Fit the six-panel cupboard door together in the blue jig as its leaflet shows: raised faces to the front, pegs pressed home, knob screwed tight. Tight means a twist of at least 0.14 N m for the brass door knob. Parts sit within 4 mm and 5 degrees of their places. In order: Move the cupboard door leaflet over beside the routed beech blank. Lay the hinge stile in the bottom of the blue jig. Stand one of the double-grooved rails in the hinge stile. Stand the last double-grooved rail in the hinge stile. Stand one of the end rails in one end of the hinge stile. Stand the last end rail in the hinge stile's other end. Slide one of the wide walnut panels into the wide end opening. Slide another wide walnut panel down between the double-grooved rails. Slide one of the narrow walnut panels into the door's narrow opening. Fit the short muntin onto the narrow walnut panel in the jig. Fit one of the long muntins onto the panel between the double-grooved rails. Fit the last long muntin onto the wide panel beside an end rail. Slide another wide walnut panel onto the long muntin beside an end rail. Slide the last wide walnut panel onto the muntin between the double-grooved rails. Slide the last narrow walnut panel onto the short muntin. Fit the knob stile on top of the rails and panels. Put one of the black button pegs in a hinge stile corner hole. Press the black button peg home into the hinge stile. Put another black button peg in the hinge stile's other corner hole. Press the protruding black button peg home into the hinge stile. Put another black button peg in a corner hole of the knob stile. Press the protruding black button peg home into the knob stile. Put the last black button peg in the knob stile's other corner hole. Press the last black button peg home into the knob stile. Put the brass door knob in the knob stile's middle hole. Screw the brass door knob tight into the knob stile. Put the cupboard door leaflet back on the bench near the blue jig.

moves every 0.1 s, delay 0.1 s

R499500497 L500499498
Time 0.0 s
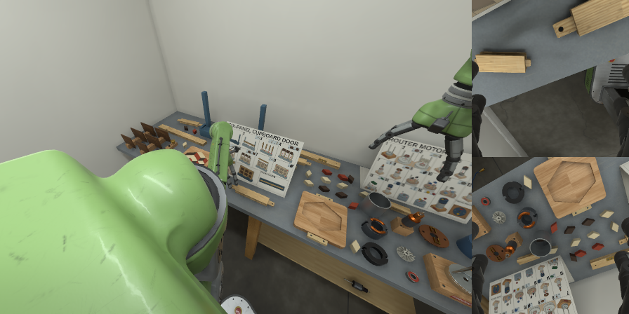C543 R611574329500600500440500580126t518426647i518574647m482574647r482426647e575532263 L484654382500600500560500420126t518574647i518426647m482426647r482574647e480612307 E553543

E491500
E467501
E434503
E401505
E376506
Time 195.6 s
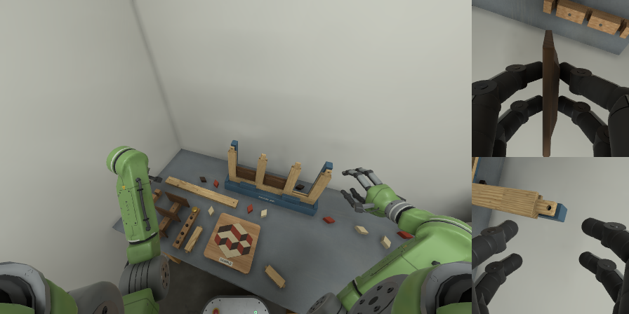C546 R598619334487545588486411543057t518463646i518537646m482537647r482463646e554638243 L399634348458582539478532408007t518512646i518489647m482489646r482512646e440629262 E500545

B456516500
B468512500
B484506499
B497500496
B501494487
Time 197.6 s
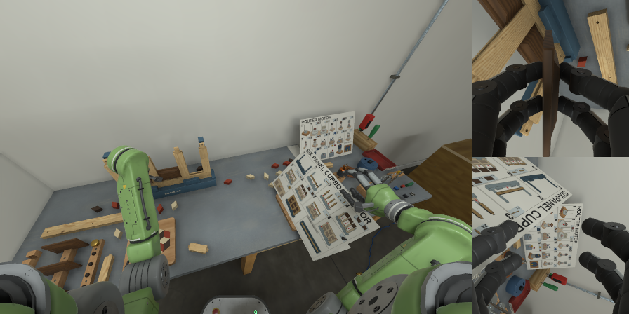C545 R598619336487544589486411543057t518463646i518537646m482537647r482463646e555639247 L399634350458582539478533408007t518512646i518489647m482489646r482512646e441629267 E500545

R497498500500500500500 B500491477
R497498499
L497500498
hold
hold
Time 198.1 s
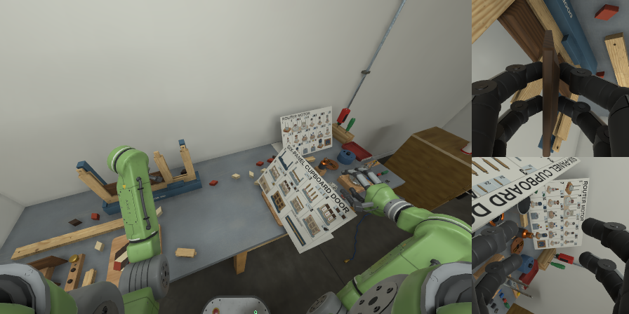C545 R598619336487544589487411543057t518463646i518537646m482537647r482463646e555639247 L399634350458582539478533408007t518512646i518489647m482489646r482512646e441629267 E500545

hold
hold
L510493508501496496500
L518487518503492492500
L523481526504489488500
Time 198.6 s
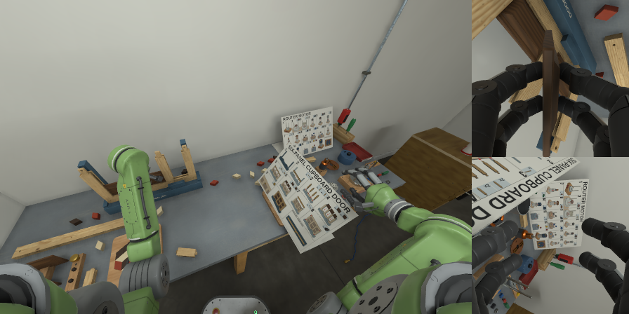C545 R598619336487544589486411543057t518463646i518537646m482537647r482463646e556639247 L400633352459583539480534408007t518512646i518489647m482489646r482512646e442628268 E500545

L527478531504487486500
L529475533505487485500
L529474532505487485500
L529473531505488486500
L528473530505488487500
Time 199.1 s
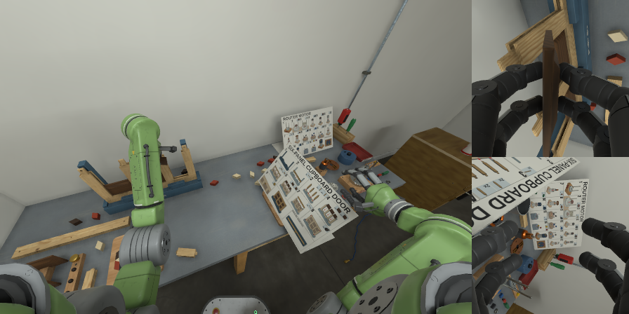C545 R598619336487544589486411543057t518463646i518537646m482537647r482463646e556639247 L415622368472588537511541410007t518512646i518489647m482489646r482512646e442613284 E500545

L522480527504489487500
L515488522504490488500
L507495512503494493500
L502498503
L500499499
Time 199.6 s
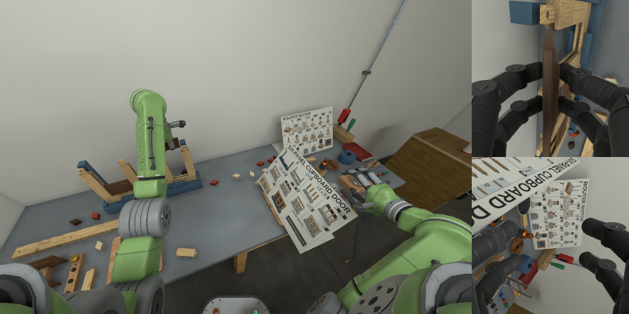C545 R598619336487544589486411543057t518463646i518537646m482537647r482463646e556639247 L425614381483591538536542417007t518512646i518489647m482489646r482512646e443600294 E500545

hold
L499500499501500499500
L497506502501501498500
L496511504502502497500
L497509504502502497500
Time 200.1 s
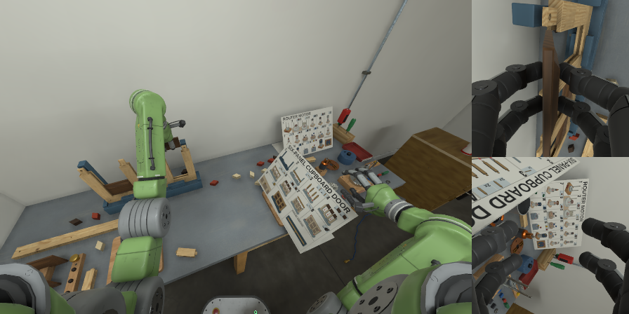C545 R598619336487544589486411543057t518463646i518537646m482537647r482463646e556639247 L425615382484591539536542417007t518512646i518489647m482489646r482512646e443601294 E500545

L499506502
L500503501500502499500
L500505501500503500500
L498506501500503500500
L497507502500503500500
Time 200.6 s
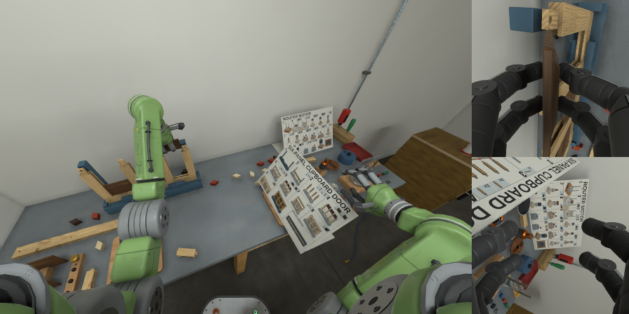C545 R598619336487544589486411543057t518463646i518537646m482537647r482463646e556639247 L425619384488591541534542416007t518512646i518489647m482489646r482512646e441603294 E500545

L497506502
L497507501
L499506500
L500505498
L500503497498500499500
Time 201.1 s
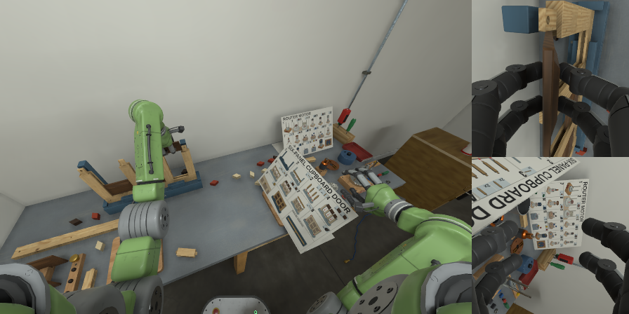C545 R598619336487544589486411543057t518463646i518537646m482537647r482463646e556639247 L424623385490591541532542415007t518512646i518489647m482489646r482512646e441605294 E500545

L500502499496500498500
L499500502492500497500
L498500505489501496500
L496499507488501496500
L496499508487500496500e492471527
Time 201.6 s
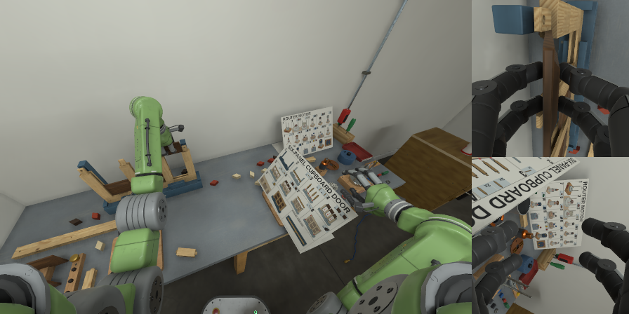C545 R598619336487544589486411543057t518463646i518537646m482537647r482463646e556639247 L424624386494595531533531411007t518512646i518489647m482489646r482512646e439599299 E500545

L497499508487500495500
L497500507487500495500
L497501506488500495500
L497501505490500496500
L498500502495500498500
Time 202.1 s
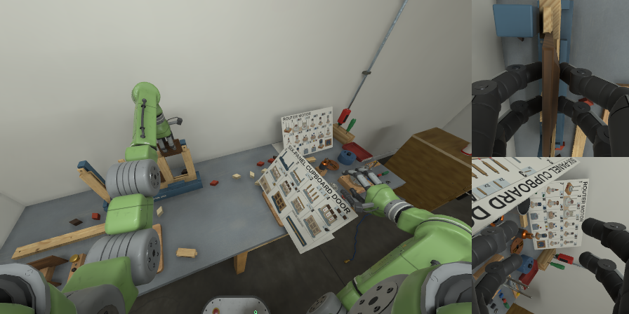C545 R598619335487544589486411543057t518463646i518537646m482537647r482463646e556639246 L422625390502600506534505406007t518512646i518489647m482489646r482512646e435582312 E500545

hold
hold
hold
hold
hold
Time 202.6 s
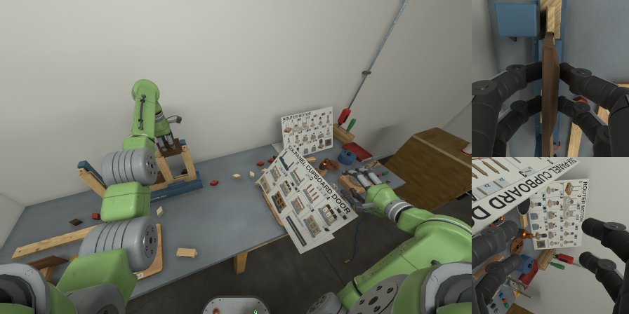C545 R598619335487544589486411543057t518463646i518537646m482537647r482463646e556639247 L422626391504600502534500406007t518512646i518489647m482489646r482512646e434578315 E500545

L500511499500500501500
L500523498501500503500
L500531498505499504500
L500533498509500505500
L500535496512500505500
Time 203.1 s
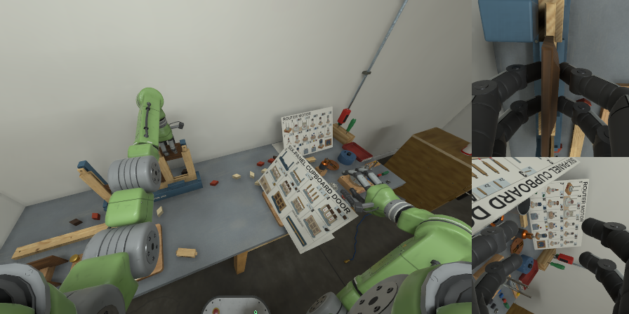C545 R598619335487544589486411543057t518463646i518537646m482537647r482463646e556639246 L422634391501600504534504406007t518512646i518489647m482489646r482512646e435586313 E500545

L500536497514500505500
L500536497514499505500
Re500499500 L501535498514499505500e508548474
L500533499510500504500
L500532499507500503500t500486494i500526486r500481491
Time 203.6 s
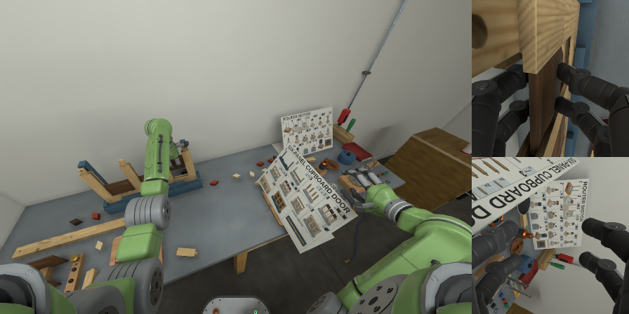C545 R598618336487544589486411543057t518463646i518537646m482537647r482463646e556638247 L422653391492596527534528410007t518511645i518488648m482487647r482510645e439611300 E500545

L499528500
L499525501
L499518500
L499512500t500487495m500525488r500482493
L499509501
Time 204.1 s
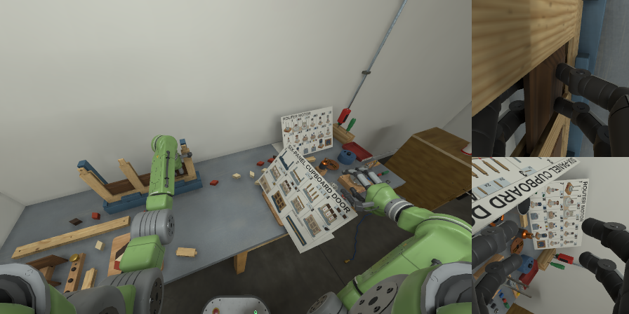C545 R598618336487544589486411543057t518463646i518537646m482537647r482463646e556638247 L422666391490594532533533412007t518510645i518487648m482487647r482510644e440620296 E500545

L499508501
L499505501
hold
hold
Lt500490497i500521490m500519491r500486495
Lt500497499i500507497m500507497r500495498
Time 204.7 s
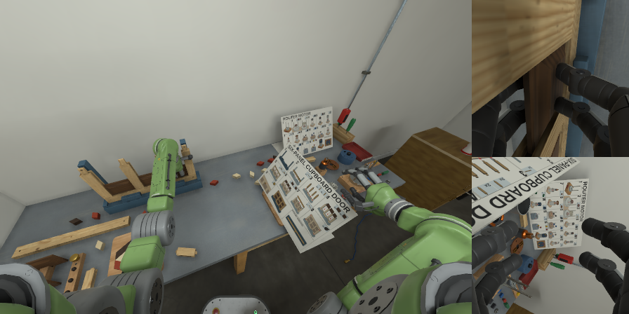C545 R598618336487544589486411543057t518463646i518537646m482537647r482463646e556638247 L422669391489594532533534412008t518511646i518487648m482487647r482511645e440621296 E500545

Lt500501500i500499500m500499500r500501500
Lt500501500i500499500m500499500
Lt500501500i500498500m500498500r500501501
Lt500501500i500498500m500497500r500501500
Lt500505499i500493499m500493499r500505500
Lt500510500i500490499m500491500r500510501
Lt500511500i500492499m500493499r500512501
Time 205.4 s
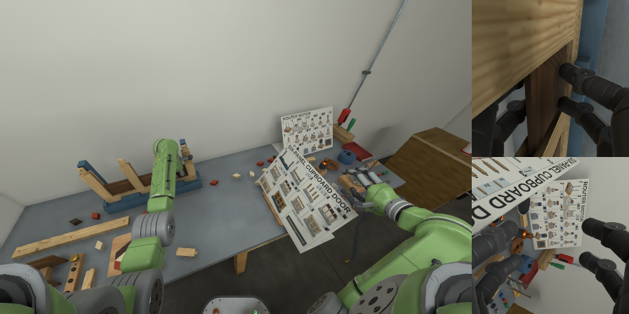C545 R598618336487544589486411543057t518463646i518537646m482537647r482463646e556638247 L422669391489594533533534412016t518516646i518484648m482483647r482516645e440621295 E500545

Lt500505501i500496499r500507501
Lr500501500
L500499498t500498500r500498500
Lt500499500
Lm500501500
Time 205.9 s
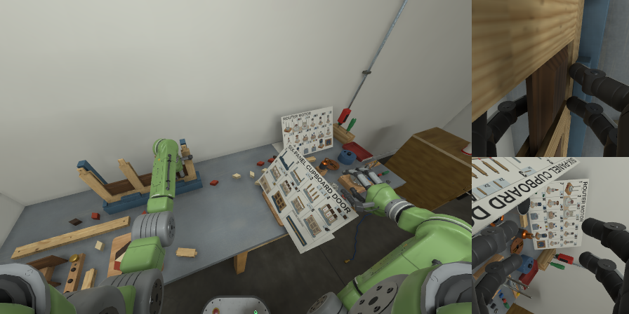C545 R598618336487544589486411543057t518463646i518537646m482537647r482463646e556638247 L422670391489594533533534412031t518524646i518477647m482476646r482524646e440621294 E500545

hold
R498498501t500497500i500503500m500503500r500497500 L500499499
R492493509500499500500t500491500i500509500m500509500r500492500 L500494499
R484488519500498500500t500486500i500514500m500514500r500486500 L500488498
R476483528500495499500t500483500i500517500m500517500r500483500 L500483498
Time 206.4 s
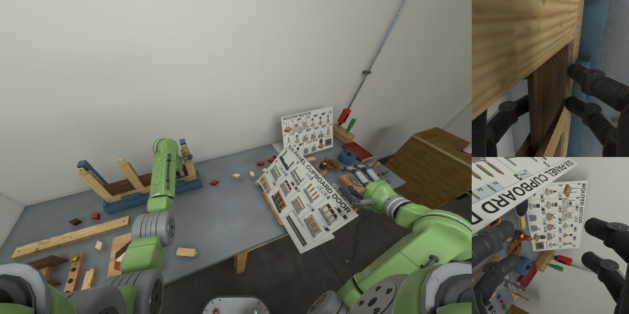C545 R596616339486544588486411543068t518458646i518542647m482542647r482458646e556637247 L422668391489594533533534412031t518523646i518477647m482477646r482523646e440621295 E500545

R470479534500493499500t500482500i500518500m500518500r500482500 L500482498
R466477534500490499500t500487500i500516500m500516500r500484500 L500482498
R463477532501488498500t500490500r500490500 L500482497
R460479528500486497500 L502484493
R457480523500484497500 L504486488
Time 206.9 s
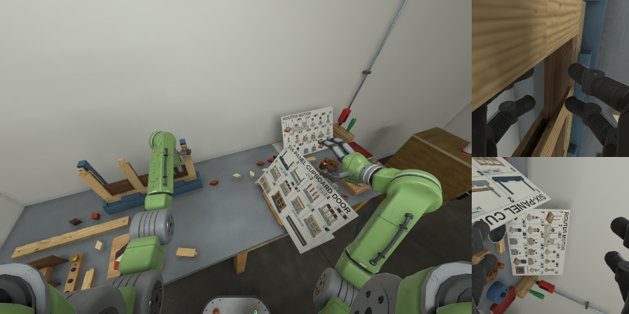C545 R579606356473545585477411540113t518435647i518564647m482564647r482436647e562633258 L422659389489594533533534412031t518523646i518477647m482477646r482523646e440618295 E500545

R453483516500483497500t500501500e503488526 L506490482
R450487509499482497500t500501500e499491523 L506494478
R447492501499481496500 L508497476
R447498494499481496500 L508498475
R448504488498482495500 L508498474499500499500
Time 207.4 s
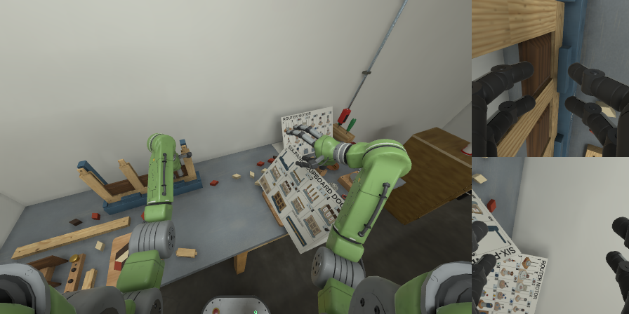C545 R552600362451549572459414531114t518435646i518565647m482565647r482435647e562627270 L425656379489594533533535412031t518523646i518477647m482477646r482523646e442621287 E500545

R450508484498484495500 L506496474e503508483
R451512480497485495500 L500492476e500506487
R453515478497486495500 L493488478499500499500
R455518476497486495500 L489485479
R457521475497487495500 L486485480499499499500
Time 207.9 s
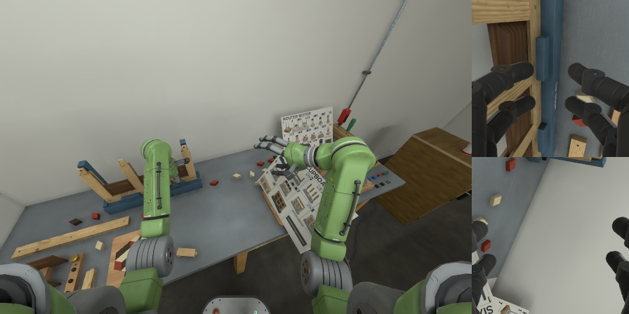C545 R525606352438557554444420521114t518435646i518565647m482565647r482435647e554628269 L426652367490594533533534412031t518523646i518477647m482477646r482523646e443624278 E500545

R458522475497489495500 L486484480
R459525475497490495500 L485485480
R461527474497490495500 L485486480499500499500
R462527474497491494500 L485486481
R463528474496491494500 L485487480
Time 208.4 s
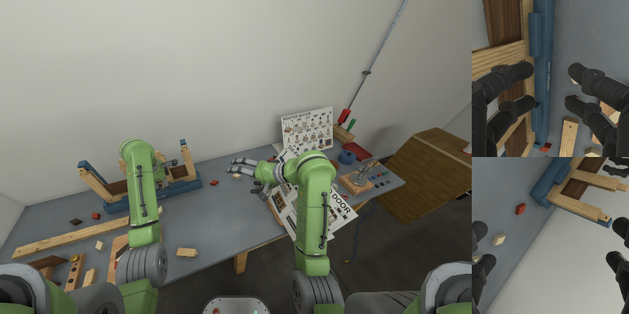C545 R503620339436566539433427513114t518435646i518565647m482565647r482435647e548632261 L418644357492594532534533412031t518523646i518477647m482477646r482523646e441622272 E500545

R463530474496492494500 L484489480
R464532474497493494500 L484490479
R465532475497493493500e494511490 L484490479
R466533475497493493500 L484492478
R467533476497494493500 L483494478
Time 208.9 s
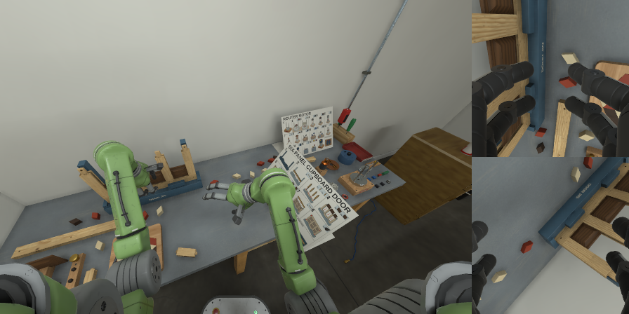C545 R484636325440576526423437508114t518435646i518565647m482565647r482435647e544636253 L410638347492594532534533412031t518523646i518477647m482477646r482523646e439620267 E500545

R467534476496495493500 L483496478
R468536476496495492500 L484499478
R468538477496495492500 L484501477
R469537478496496492500 L484503477
R469538479496497490500 L485505478500500501500
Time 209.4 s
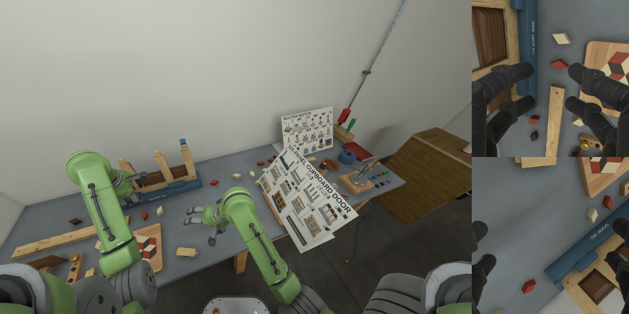C545 R467656313451585516414449504114t518435646i518565647m482565647r482435647e541639251 L400637335492595532534532412031t518523646i518477647m482477646r482523646e439620260 E500545

R470539479496497489500 L485507478
R470540480496497488500 L485509478500500501500
R471541481496498487500e487498505 L486510478500500501500e501511491
R471542482495500484500 L487510480
R473540483494501481500 L489509483500501501500
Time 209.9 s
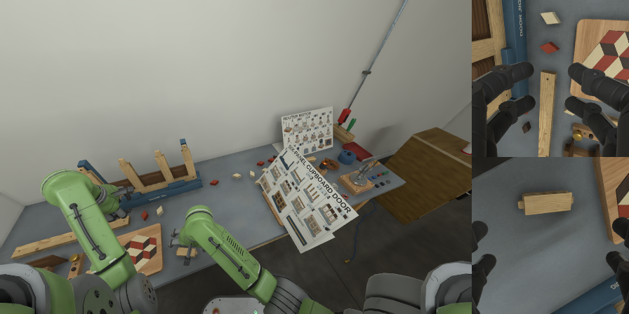C545 R451679303471595507404471503114t518435646i518565647m482565647r482435647e531639254 L392642324491594532534534412031t518523646i518477647m482477646r482523646e439624254 E500545

R479531488495502480500 L491507485
R487521493496502482500 L493506488
R495509496497501489500 L497502493
hold
hold
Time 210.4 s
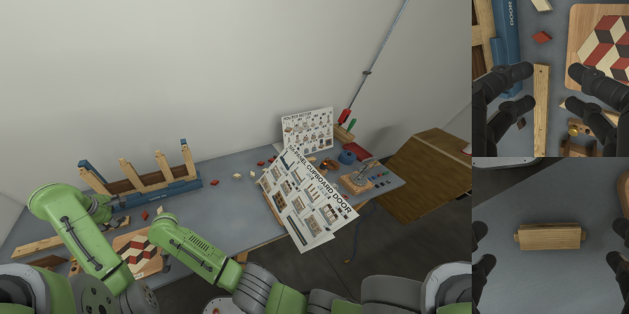C545 R444691298500600500400500507114t518435646i518565647m482565647r482435647e513632261 L389645319490594532533534412031t518523646i518477647m482477646r482523646e441627251 E500545

hold
hold
L500500499
R499505500e499494500
R499515499501501500500e499497500
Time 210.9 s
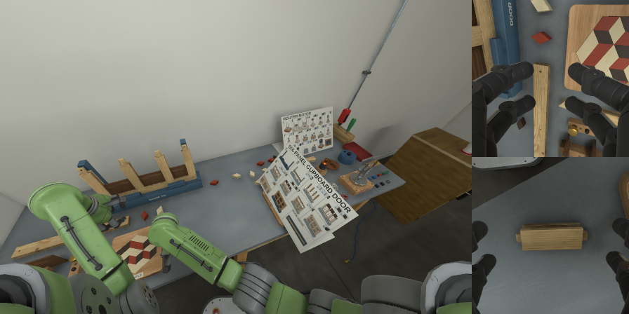C545 R444691298500600500400500507114t518435646i518565647m482565647r482435647e512632262 L388645319490594532533534412031t518523646i518477647m482477646r482523646e440627251 E500545

R500521499
R502524499
R501519500
R501516499
R501510499
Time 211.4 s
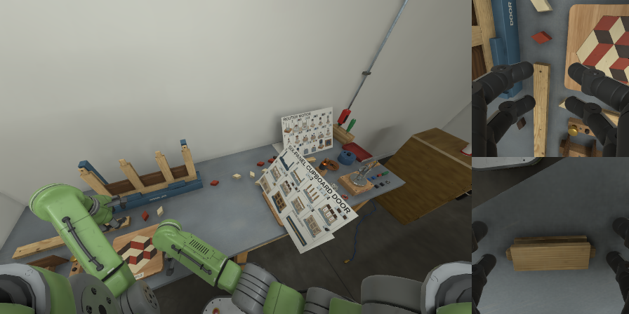C545 R444703298500600500400500508114t518435646i518565647m482565647r482435647e511634262 L388646319490594532533534412031t518523646i518477647m482477646r482523646e440627251 E500545

hold
hold
hold
Rt500506500i500495500m500495500r500506500
Rt500511500i500490500m500490500r500511500
Rt500511500i500489500m500489500r500512500
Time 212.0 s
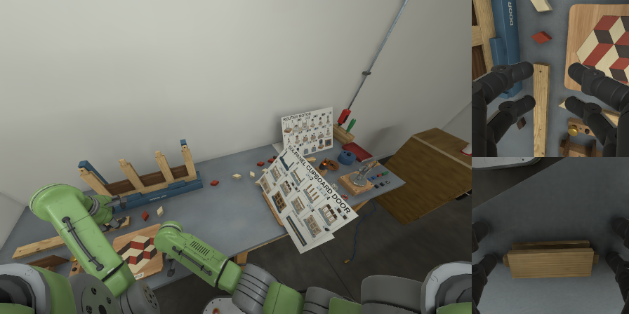C545 R444705298500600500400500507109t518438647i518563647m482563647r482438647e512634262 L388646319490594532533534412031t518523646i518477647m482477646r482523646e440627251 E500545

Rt500508500i500489500m500489500r500511500
Rt500505500i500496500m500496500r500505500
Rt500504500i500496500m500501500r500500501
Rt500496500i500496500m500494500r500506500
Rt500504501i500482500m500480500r500521500
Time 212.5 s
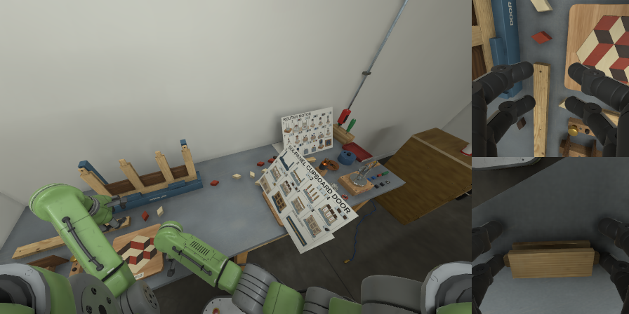C545 R444705298500600500400500508086t518449647i518551647m482556647r482445647e512634261 L388646319490594532533534412031t518523646i518477647m482477646r482523646e440627251 E500545

Rt500516500i500468496m500464497r500536496
Rt500525499i500462493m500455494r500545493
Rt500515499i500478495m500461495r500539494
Rt500488500i500526503m500494500r500503500
Ri500534505r500504500
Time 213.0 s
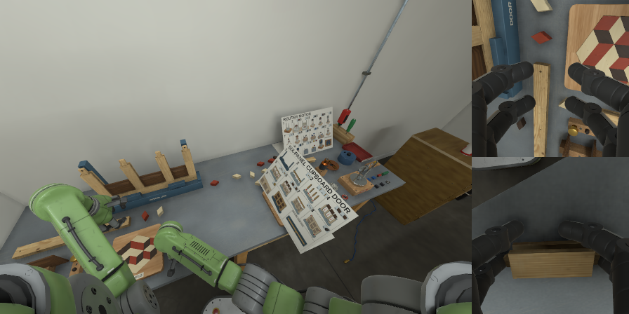C545 R444705298500600500400500508030t518468646i518515642m482554647r482448647e512634261 L388646319490594532533534412031t518523646i518477647m482477646r482523646e440627251 E500545

Rm500492500r500505500
Rm500491500r500507500
Rm500490500r500508500
Rm500489500r500510500
R501495499r500511501 L504501503500500502500t500506500i500494500m500493500r500506500
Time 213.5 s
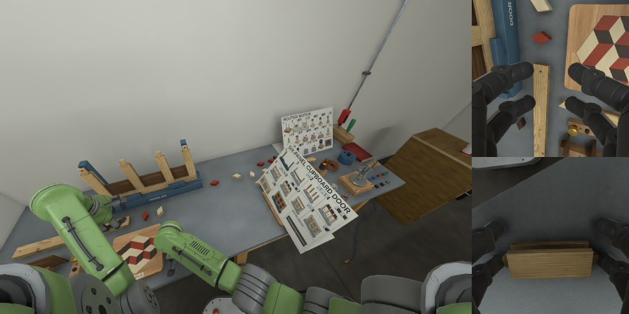C545 R444705298500600500400500508082t518451647i518548647m482553646r482445646e512634261 L388646319490594532533534412031t518523646i518477647m482477646r482523646e440627251 E500545

R501486499m500488500r500512501 L508505510500501503500t500507500i500493500r500507500
R505477499r500513501 L513509519499502505500
R512471500m500487501r500514501 L517513525498503507500m500497500
R524470503501500500500m500486501r500516501 L521515528498503509500i500499500
R538473505501500501500 L523515529499504510500
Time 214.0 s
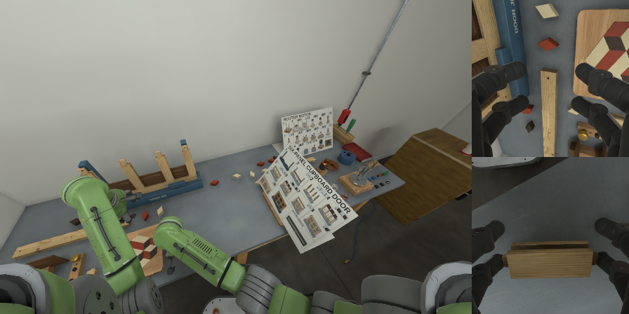C545 R447695298499600501400499507082t518451647i518549647m482553646r482446646e514633261 L394651328483594530527534410044t518530646i518470647m482471646r482530646e442630253 E500545

R548478507502499501500m500484500r500517500 L525515528499505510500
R552481508503499502500m500483500r500517500 L527515527499506510500
R551483511505499502500m500482500r500518500 L528515525499506510500
R551485513507499503500m500481500r500519500 L530515523499506510500
R548489517511499506500r500520500 L533514519500507509500
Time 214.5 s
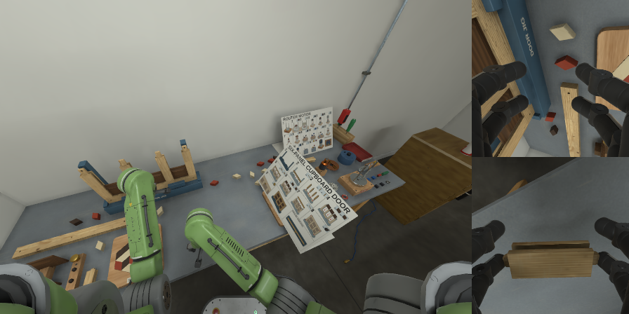C545 R471684304494600508400494506082t518451647i518549647m482554646r482447646e532636254 L406660343469590529512534407044t518530646i518470647m482470646r482530646e444635257 E500545

R542494522517498508500m500480500r500521500 L536512514501507508500
R530498524523498509500m500479499r500521499 L539509508501508506500
R516500523526499508500m500478499r500522499 L541505503501508505500
R503501521528500507500m500477499r500523499 L541501499501508503500
R495500519530500506500m500476499 L540498495501507501500
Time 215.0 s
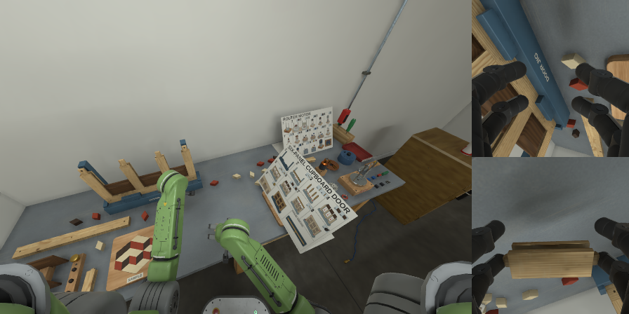C545 R485681317479589541402478498082t518451647i518549647m482553646r482447646e550642239 L426665349462586535495535407044t518530646i518470647m482470646r482530646e449638255 E500545

R492498517531500504500r500524499 L539495492501507500500
R491496514530501503500m500475499r500525499 L538492489502507499500
R492495512528502502500m500474499r500526499 L537489487502507497500
R492494510527502501500m500473498r500526498 L536486486502507496500
R493492510526503500500r500527498 L534485486502506496500
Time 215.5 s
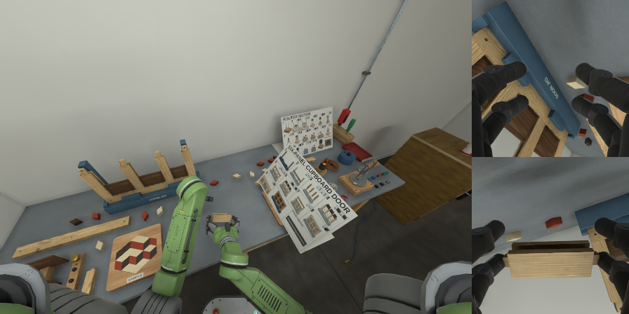C545 R482679327476557579404476488082t518451647i518549647m482553646r482447646e560645233 L446661344468585542483539409044t518530646i518470647m482470646r482530646e451638250 E500545

R494491510526503499500m500472498r500528498 L534483485502506496500
R495489510527504498500m500471498r500529498 L533481485501506495500
R496488510528505498500 L532480486501506494500
R498485511529506497500m500470497r500530497 L531478487502506493500
R499483511530507496500m500469497r500531497 L531477487502505493500
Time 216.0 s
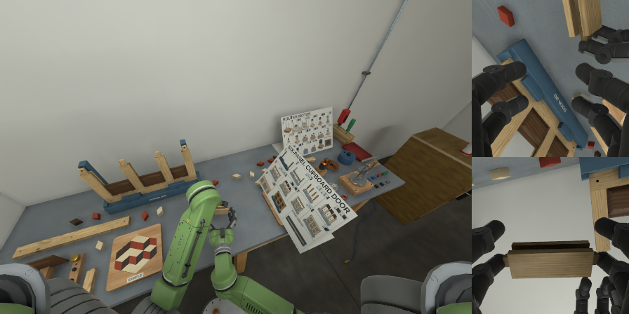C545 R480672333485513598402485487082t518451647i518549647m482553646r482447646e557649237 L465651337480585548477544413044t518530646i518470647m482470646r482530646e451635245 E500545

R500481512531508496500m500468497 L530476488502505493500
R502479513531509496500r500532497 L528475490502506493500
R503477513528508496500m500467497 L525477492501506493500
R504476512524507496500m500466496r500533496 L522482496501505493500
R504481509516505497500r500534496 L515489498501503495500
